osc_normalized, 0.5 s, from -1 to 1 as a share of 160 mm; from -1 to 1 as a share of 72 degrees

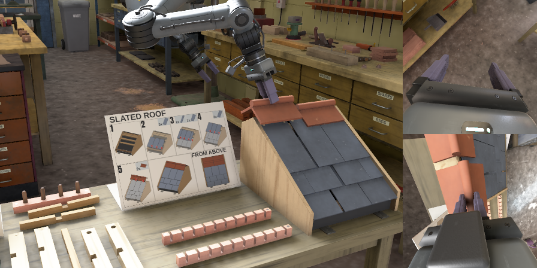R 154 -602 297, 31 -27 -91, 1 -96 29, 21. L 428 382 140, 55 -38 -74, -75 -61 -25, 94. Base. Camera -598 -1732 671, 39 85 -35, 91 -41 1

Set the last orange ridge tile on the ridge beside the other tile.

[0.126, 0.029, -0.150, 0.000, 0.000, 0.000, 1.00, 0.000, 0.000, 0.000, 0.000, 0.000, 0.000, -1.00, 0.000, 0.000, 0.000]
